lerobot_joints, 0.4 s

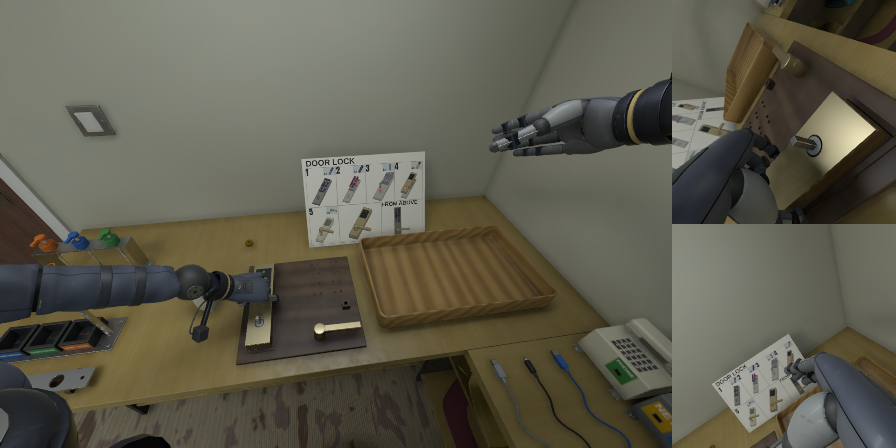R joints 72 43 -34 106 -109 78 -88, 582 -125 1298, 13 84 -52, 95 -26 -19, 96, tips 15 -12 123, 21 106 124, 4 106 125, -13 107 122, -28 104 102. L joints 65 76 -105 107 76 -13 -40, 455 324 834, 32 14 -94, -41 91 0, 37, tips 12 -14 124, 14 -87 124, 6 -45 63, -10 -43 56, -22 -42 51. Torso joints 753. Camera 131 22 1472, 72 19 -67, 26 -97 0
{"right_j1.pos": 71.7, "right_j2.pos": 42.7, "right_j3.pos": -34.3, "right_j4.pos": 106.4, "right_j5.pos": -108.6, "right_j6.pos": 78.5, "right_j7.pos": -88.2, "right_grip.pos": 100, "right_thumb_x.pos": 14.9, "right_thumb_y.pos": -12.0, "right_thumb_z.pos": 123.1, "right_index_x.pos": 21.1, "right_index_y.pos": 105.6, "right_index_z.pos": 124.2, "right_middle_x.pos": 3.9, "right_middle_y.pos": 106.3, "right_middle_z.pos": 125.3, "right_ring_x.pos": -12.6, "right_ring_y.pos": 106.7, "right_ring_z.pos": 121.6, "right_little_x.pos": -28.1, "right_little_y.pos": 104.3, "right_little_z.pos": 102.2, "left_j1.pos": 64.9, "left_j2.pos": 75.8, "left_j3.pos": -105.4, "left_j4.pos": 107.2, "left_j5.pos": 76.3, "left_j6.pos": -13.3, "left_j7.pos": -40.1, "left_grip.pos": 39, "left_thumb_x.pos": 12.3, "left_thumb_y.pos": -13.7, "left_thumb_z.pos": 123.7, "left_index_x.pos": 14.0, "left_index_y.pos": -86.6, "left_index_z.pos": 124.1, "left_middle_x.pos": 6.1, "left_middle_y.pos": -44.9, "left_middle_z.pos": 62.6, "left_ring_x.pos": -10.0, "left_ring_y.pos": -43.2, "left_ring_z.pos": 55.6, "left_little_x.pos": -21.9, "left_little_y.pos": -41.8, "left_little_z.pos": 50.5, "t1.pos": 753.4}

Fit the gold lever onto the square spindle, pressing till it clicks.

{"right_j1.pos": 71.7, "right_j2.pos": 42.7, "right_j3.pos": -34.3, "right_j4.pos": 106.4, "right_j5.pos": -108.6, "right_j6.pos": 78.4, "right_j7.pos": -88.1, "right_grip.pos": 100, "right_thumb_x.pos": 14.9, "right_thumb_y.pos": -12.0, "right_thumb_z.pos": 123.1, "right_index_x.pos": 21.1, "right_index_y.pos": 105.6, "right_index_z.pos": 124.3, "right_middle_x.pos": 3.9, "right_middle_y.pos": 106.3, "right_middle_z.pos": 125.3, "right_ring_x.pos": -12.6, "right_ring_y.pos": 106.7, "right_ring_z.pos": 121.6, "right_little_x.pos": -28.2, "right_little_y.pos": 104.3, "right_little_z.pos": 102.2, "left_j1.pos": 65.0, "left_j2.pos": 75.8, "left_j3.pos": -105.5, "left_j4.pos": 107.2, "left_j5.pos": 76.6, "left_j6.pos": -13.4, "left_j7.pos": -40.5, "left_grip.pos": 53, "left_thumb_x.pos": 14.8, "left_thumb_y.pos": -2.8, "left_thumb_z.pos": 123.9, "left_index_x.pos": 15.1, "left_index_y.pos": -91.8, "left_index_z.pos": 124.5, "left_middle_x.pos": 6.1, "left_middle_y.pos": -44.6, "left_middle_z.pos": 70.4, "left_ring_x.pos": -9.9, "left_ring_y.pos": -40.7, "left_ring_z.pos": 63.3, "left_little_x.pos": -20.9, "left_little_y.pos": -39.3, "left_little_z.pos": 57.2, "t1.pos": 753.7}
